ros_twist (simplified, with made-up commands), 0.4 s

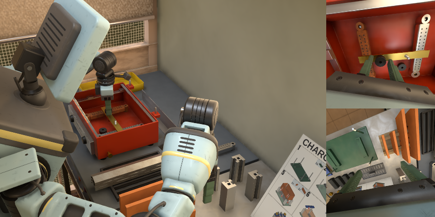R 477 -319 242, 0 0 -100, 0 100 0, 110. L 421 361 82, 1 0 -100, -24 -97 0, 41. Base. Camera 107 -1007 943, 32 79 -53, 93 -37 0

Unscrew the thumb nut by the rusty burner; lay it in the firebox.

right_twist: {linear: {x: 0.000, y: 0.000, z: 0.000}, angular: {x: 0.00, y: 0.00, z: 0.00}}
right_gripper: {position: 0.110}
left_twist: {linear: {x: 0.000, y: 0.000, z: -0.002}, angular: {x: 0.00, y: 0.00, z: -0.52}}
left_gripper: {position: 0.041}
cmd_vel: {linear: {x: 0.000, y: 0.000}, angular: {z: 0.000}}
